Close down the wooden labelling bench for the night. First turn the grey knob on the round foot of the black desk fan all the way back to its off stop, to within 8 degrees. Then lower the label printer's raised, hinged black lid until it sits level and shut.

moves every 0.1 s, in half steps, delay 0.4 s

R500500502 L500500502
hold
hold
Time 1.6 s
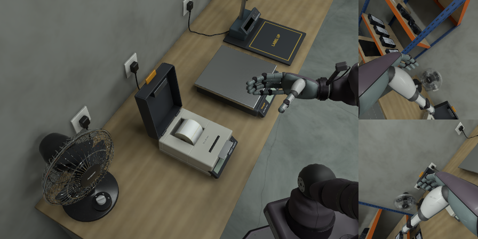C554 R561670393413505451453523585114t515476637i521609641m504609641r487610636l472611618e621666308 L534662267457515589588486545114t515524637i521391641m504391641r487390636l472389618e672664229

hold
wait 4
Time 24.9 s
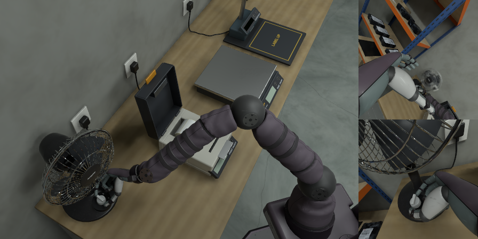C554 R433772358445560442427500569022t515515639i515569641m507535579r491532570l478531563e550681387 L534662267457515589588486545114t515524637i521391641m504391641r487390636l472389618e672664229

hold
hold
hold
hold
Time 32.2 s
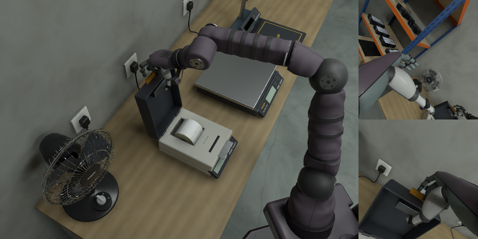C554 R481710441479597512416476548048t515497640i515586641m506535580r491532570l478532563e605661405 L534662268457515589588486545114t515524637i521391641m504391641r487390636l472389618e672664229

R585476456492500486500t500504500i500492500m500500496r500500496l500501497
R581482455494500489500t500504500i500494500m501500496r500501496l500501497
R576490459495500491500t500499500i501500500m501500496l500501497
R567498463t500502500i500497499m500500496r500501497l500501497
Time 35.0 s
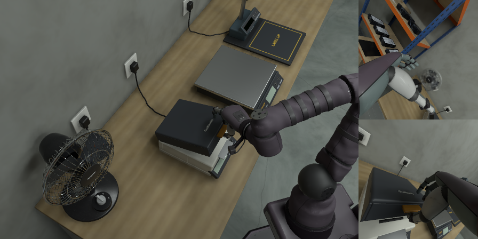C554 R539737413479589540459455579040t515502639i515579641m507535580r491532570l477532563e639661398 L534662267457515589588486545114t515524637i521391641m504391641r487390636l472389618e672664229

R507526497t502502501
R505514493498504500500
R504502487490502496500t500502500
R506494477483500493500t499502500
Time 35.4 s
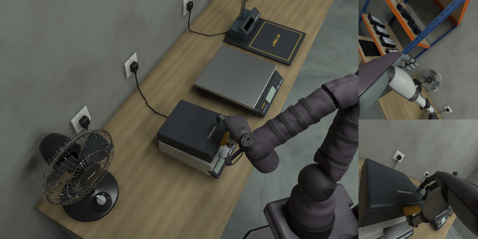C554 R542746412481586547468450580045t515498639i515582641m507535580r491532570l477532563e627657395 L534662267457515589588486545114t515524637i521391641m504391641r487390636l472389618e672664229

R507490471479500490500
R509488471477500490500t499501500
R506490475479500492500
R505502483
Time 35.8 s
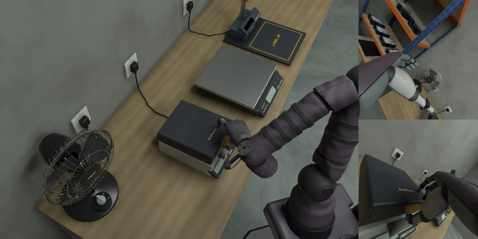C554 R543749411482587546470451582043t516501640i515582641m507535580r491532570l477532563e626657395 L534662267457515589588486545114t515524637i521391641m504391641r487390636l472389618e672664229

R502516490
R501524496
R500528498
R500532500
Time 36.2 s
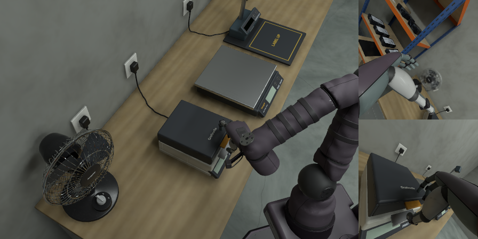C554 R544747406487593536468462587041t515502639i515582641m507535580r491532570l477532563e631658397 L534662267457515589588486545114t515524637i521391641m504391641r487390636l472389618e672664229

R500534502i501498501
R499530504i501497501
Ri501496501
Ri502494502
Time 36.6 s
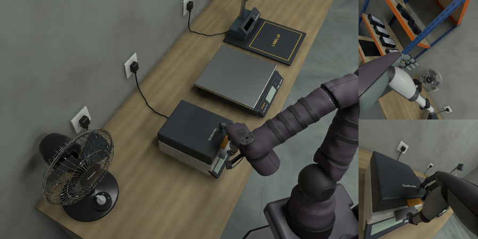C554 R544750405486593535468463587043t515502639i514584640m507535580r491532570l477532563e628657396 L534662267457515589588486545114t515524637i521391641m504391641r487390636l472389618e672664229

hold
Ri502493502
Ri502492502
R499510506t500493500i502500502
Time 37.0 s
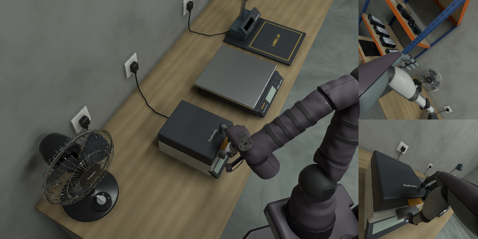C554 R544751404485592536468461586044t515502639i514586639m507535580r491532570l477532563e626657395 L534662267457515589588486545114t515524637i521391641m504391641r487390636l472389618e672664229

R499492504i502501502
R502464511i502502502
R507430519i501501501e581528522
R517404531498500498500t500499500i499502499e603540524
R525394543500500500500e610548521
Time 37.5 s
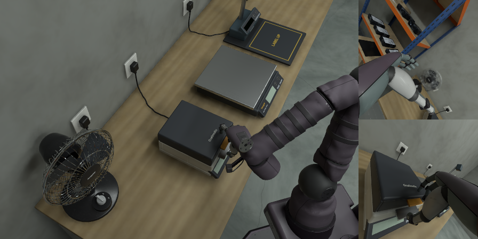C554 R544751404485592537468460586047t515499640i515586641m507535580r491532570l477532563e627657396 L534662267457515589588486545114t515524637i521391641m504391641r487390636l472389618e672664229

R530400550502500500500e603548514
R529408552504500501500
R527422545504500501500
R522438538
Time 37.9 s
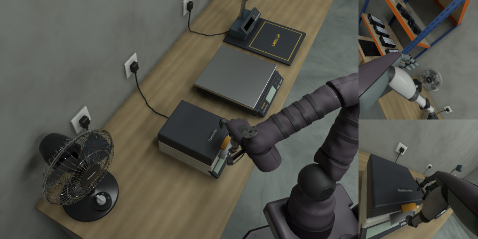C554 R546741408487593534467463587052t515495640i516588642m507535580r491532570l477532563e641662399 L534662268457515589588486545114t515524637i521391641m504391641r487390636l472389618e672664229

R516456525
hold
R503490507502500500500
hold
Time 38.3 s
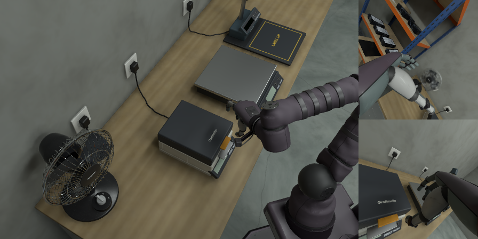C554 R550726415487592536467462587052t515495640i515589641m507535580r491532570l477532563e654669400 L534661267457515589588486545114t515524637i521391641m504391641r487390636l472389618e672664229

hold
hold
hold
hold
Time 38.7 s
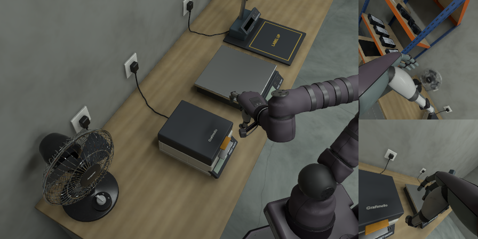C554 R552722418486592536467461586052t515495640i515589641m507535580r491532570l477532563e656670400 L534662267457515589588486545114t515524637i521391641m504391641r487390636l472389618e672664229

hold
R498500500
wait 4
R500500500
hold
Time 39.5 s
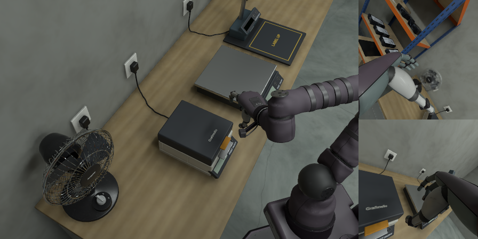C554 R551722418486592537468461586052t515495640i515589641m507535580r491532570l477532563e656670399 L534662267457515589588486545114t515524637i521391641m504391641r487390636l472389618e672664229

hold
hold
hold
hold
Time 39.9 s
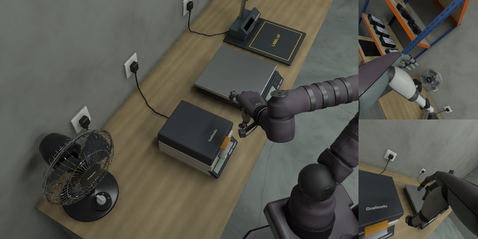C554 R551722418486592537468461586052t515495640i515589641m507535580r491532570l477532563e656670399 L534662267457515589588486545114t515524637i521391641m504391641r487390636l472389618e672664229

hold
hold
hold
hold
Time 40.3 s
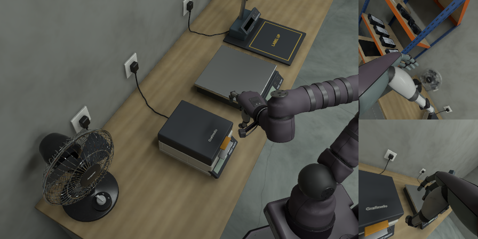C554 R551722418486592537468461586052t515495640i515589641m507535580r491532570l477532563e656670399 L534662267457515589588486545114t515524637i521391641m504391641r487390636l472389618e672664229

done
